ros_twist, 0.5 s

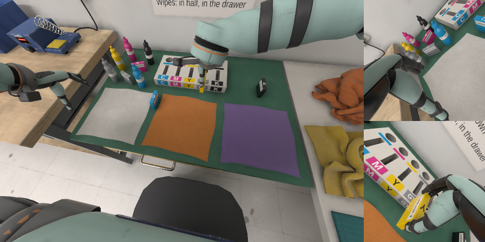R 553 12 915, 0 -1 -100, 100 -4 0, 60, tips 13 3 105, 18 76 105, 4 76 105. L 391 403 941, 0 0 -100, -100 0 0, 81, tips 13 10 103, 18 -89 104, 3 -90 105. Base. Head 10 48. Camera 196 16 1240, 45 11 -89, 17 -98 -4

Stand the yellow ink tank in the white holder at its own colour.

right_twist: {linear: {x: 0.152, y: 0.084, z: -0.010}, angular: {x: 0.00, y: 0.00, z: 0.00}}
right_gripper: {position: 0.045}
right_thumb: {thumb_x: 0.000, thumb_y: 0.000, thumb_z: 0.000}
right_index: {index_x: 0.000, index_y: -0.002, index_z: 0.000}
right_middle: {middle_x: 0.000, middle_y: 0.000, middle_z: 0.000}
left_twist: {linear: {x: -0.001, y: 0.000, z: 0.000}, angular: {x: 0.00, y: 0.00, z: 0.00}}
left_gripper: {position: 0.081}
left_thumb: {thumb_x: 0.000, thumb_y: 0.000, thumb_z: 0.000}
left_index: {index_x: 0.000, index_y: 0.000, index_z: 0.000}
left_middle: {middle_x: 0.000, middle_y: 0.000, middle_z: 0.000}
cmd_vel: {linear: {x: 0.000, y: 0.000}, angular: {z: 0.000}}
head: {pan: 0.00, tilt: 0.00}
